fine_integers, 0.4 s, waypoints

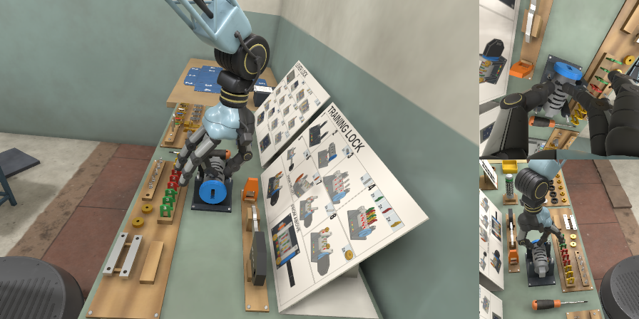R 750 -22 101, -6 -1 -100, -99 -13 6, 12, tips 0 -20 175, 30 97 175, 0 16 178, -30 97 175. Camera 637 -550 487, 24 80 -54, 97 -21 12
74991,-2213,10054,23273,-20370,-668,1229,0,-2006,17514,3034,9710,17469,0,1553,17779,-3034,9728,17460

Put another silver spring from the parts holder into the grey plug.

74523,-2030,11969,22626,-21111,-685,1862,0,-2168,17513,3034,12252,15913,0,1941,17778,-3034,12273,15902
